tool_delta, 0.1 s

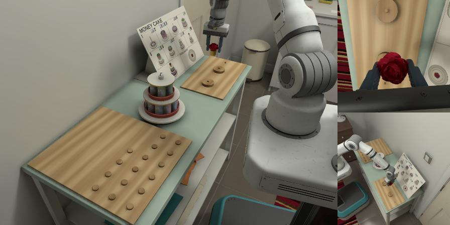R 220 548 1198, 0 100 0, -93 0 36, 46. Base. Camera 1447, 0 62 79, 100 0 0

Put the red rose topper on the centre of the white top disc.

R551517482501501482495 B500500500
